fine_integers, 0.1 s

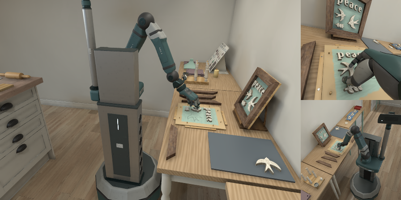R -27 -470 894, 27 -24 -93, -63 -78 2, 22, tips 15 21 124, 16 72 125, 6 44 74. Base. Camera -1127 -418 1432, 89 19 -42, 21 -98 1
-2743,-47012,89359,27922,-9814,5040,2196,1522,2081,12427,1568,7173,12514,650,4381,7404,0,0,0

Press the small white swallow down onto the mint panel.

-2543,-46933,89399,28036,-9908,5071,2247,1468,2030,12420,1523,7241,12508,649,4385,7419,-5,0,-6
